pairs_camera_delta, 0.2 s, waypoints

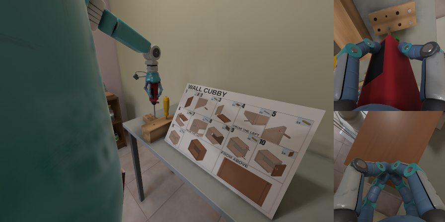R 481 88 43, -52 66 54, 81 17 56, 3, tips 0 -8 119, 2 0 120, 0 8 118, -6 0 118. L -74 -90 671, 0 90 43, -93 -16 34, 35, tips 0 24 122, 24 0 123, 0 -24 122, -25 0 122. Base. Head 60 25. Camera 385, 0 -91 -42

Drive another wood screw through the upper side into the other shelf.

R: position x=+0 y=+0 z=+0 grip=+8 thumb thumb_x=+0 thumb_y=-4 thumb_z=+2 index index_x=+2 index_y=+0 index_z=+2 middle middle_x=+0 middle_y=+4 middle_z=+2 ring ring_x=-5 ring_y=+0 ring_z=+2 | L: position x=+0 y=+1 z=+0 rotation rx=-0.2 ry=+0.0 rz=+0.2 grip=-15 thumb thumb_x=+0 thumb_y=-27 thumb_z=-16 index index_x=-39 index_y=+3 index_z=-27 middle middle_x=+0 middle_y=+37 middle_z=-25 ring ring_x=+37 ring_y=+3 ring_z=-25 | base forward=+0 left=+0 turn_left=+0.0 | head pan=-0.2 tilt=+0.0
